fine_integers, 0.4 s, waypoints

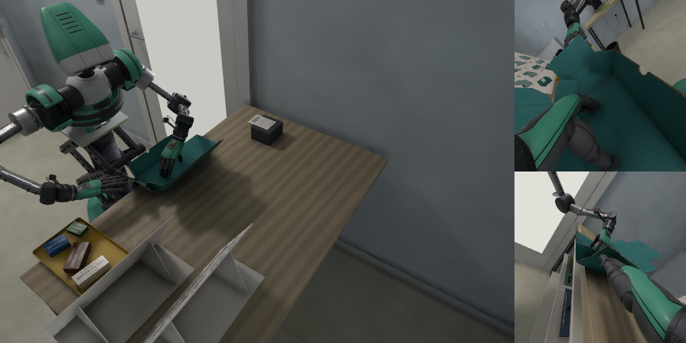R 452 -294 865, 14 36 -92, 33 86 39, 29, tips 55 104 74, 26 143 97, 4 152 104, -17 145 97, -39 120 89. L 514 -1 836, 0 -2 -100, 1 100 -2, 96, tips 16 9 123, 21 -106 124, 4 -106 125, -12 -107 122, -28 -104 102. Base. Camera 1517 -764 1931, -42 59 -69, 82 57 -1
45151,-29402,86490,5516,29539,5986,2874,5531,10413,7433,2643,14337,9747,379,15236,10377,-1727,14508,9708,-3934,12036,8850,51428,-96,83568,200,31391,-381,9600,1587,870,12270,2080,-10592,12412,386,-10633,12547,-1226,-10686,12181,-2822,-10433,10225,0,0,0

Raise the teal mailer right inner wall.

46680,-24716,88211,2955,30310,5908,2902,5541,10414,7425,2643,14365,9615,455,15389,10081,-1719,14512,9702,-3981,12264,8513,51425,-85,82752,159,31486,19,9596,1565,795,12287,2162,-10681,12383,216,-10818,12552,-1222,-10704,12176,-2772,-10417,10242,-8,-9,-3
